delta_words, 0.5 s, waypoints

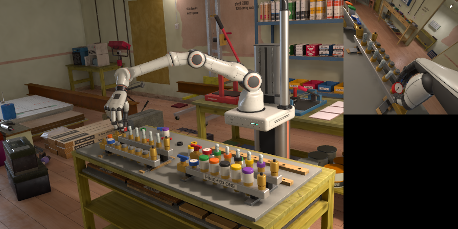R -316 593 1970, 1 100 0, -34 0 -94, 32, tips 21 38 176, 34 93 178, 9 91 178, -14 61 79, -31 60 72. Base. Camera 742, -2 27 96, 100 8 0

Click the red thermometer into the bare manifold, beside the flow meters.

R down 12 near 1 tipaway 0 close 15t503522494i498487496m500491497r500500500l501500500 B500500500
